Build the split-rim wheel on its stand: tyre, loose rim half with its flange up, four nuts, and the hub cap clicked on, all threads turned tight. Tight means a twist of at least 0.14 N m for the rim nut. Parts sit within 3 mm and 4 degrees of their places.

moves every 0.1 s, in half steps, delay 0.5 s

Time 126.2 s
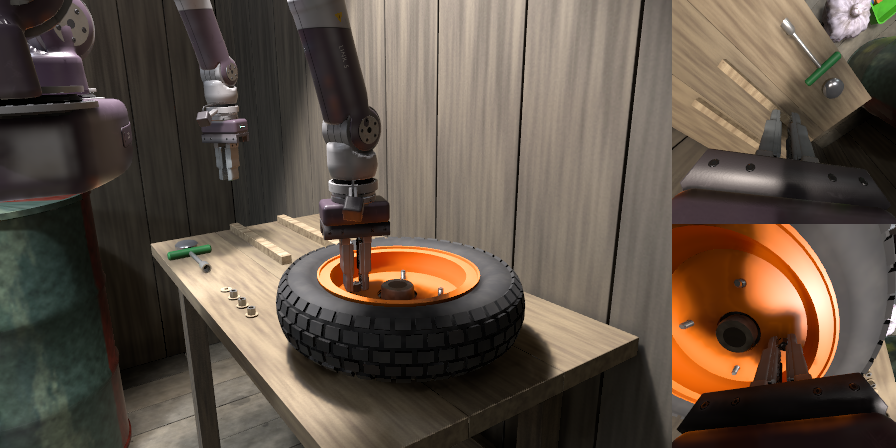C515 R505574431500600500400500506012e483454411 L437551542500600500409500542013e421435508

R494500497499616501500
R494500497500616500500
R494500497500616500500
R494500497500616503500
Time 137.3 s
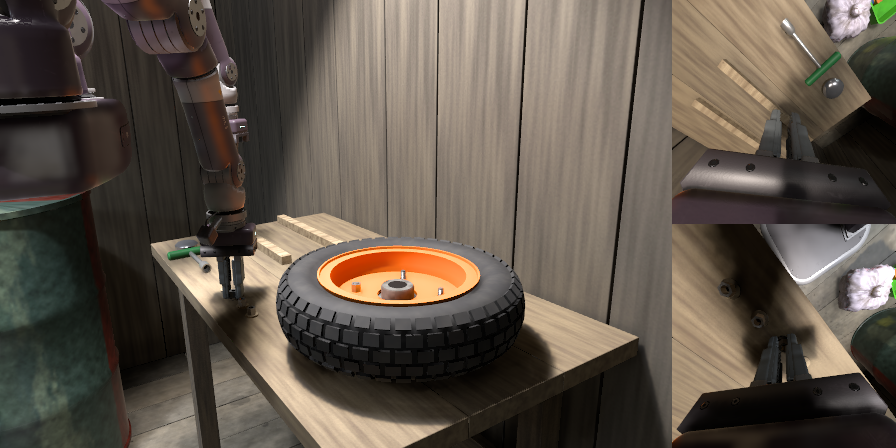C515 R449593473499600499400499500012e444477439 L437551542500600500409500542013e421435508

R509456492501492499500
R523438484500482500500
R545424472499466501500
R563416459497452500500
R573412453499444499500
R579412450499440499500
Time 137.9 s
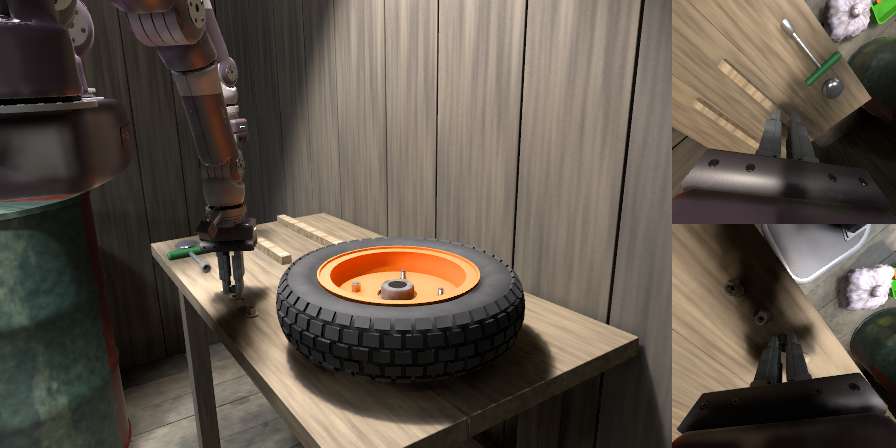C515 R450589473500600500400500497012e444471438 L437552542500600500409500542013e421435508

R585420447497438500500
R589436443497438500500
R596458440499438499500
R605478434499438499500
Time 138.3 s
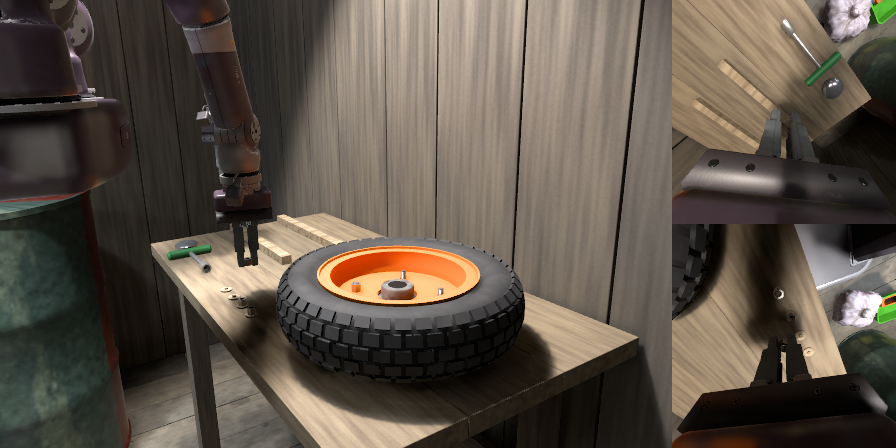C515 R460574467499600500404499471012e450459434 L437552542500600500409500542013e422435508

R610490430499438499500
R611496429499438499500
R611500429499438499500
R610500430499438499500
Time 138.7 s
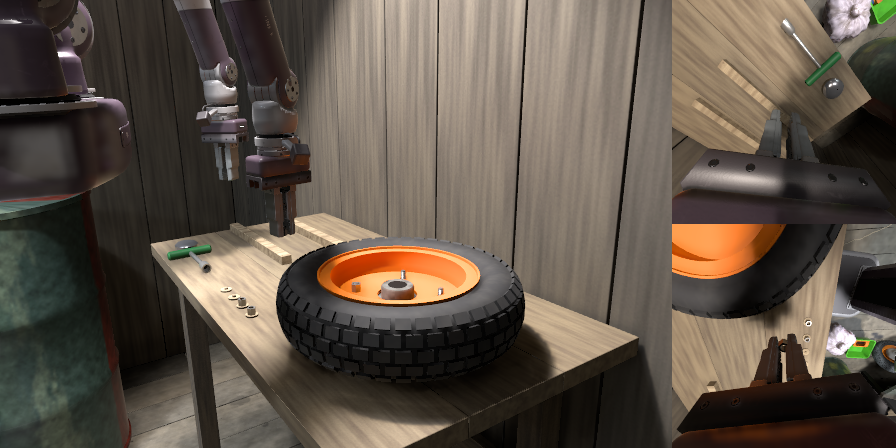C515 R478559456499600500427500432012e460444425 L436551542500600500409500542013e421435508

R611500429500438500500
R610500430501440499500
R597508437500446497500
R581516446500454497500
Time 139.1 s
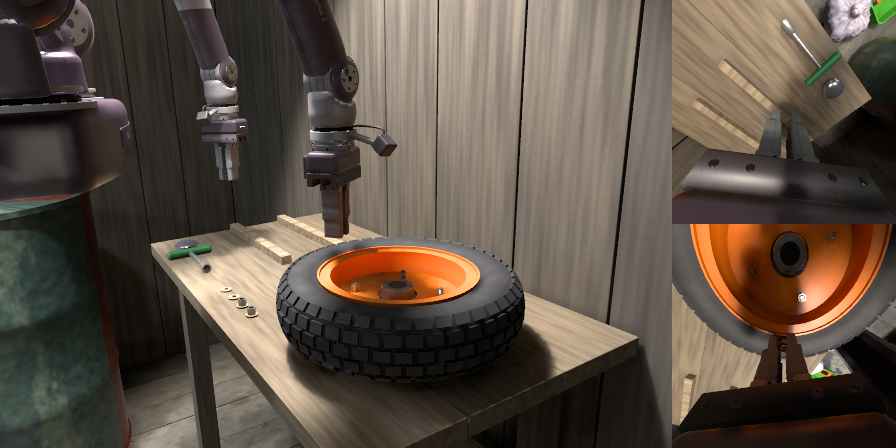C515 R504557441499600500470499405012e478443412 L437551542500600500409500542013e421435508

R554530464500468497500
R528542480499484499500
R512536492499494499500
R504524496
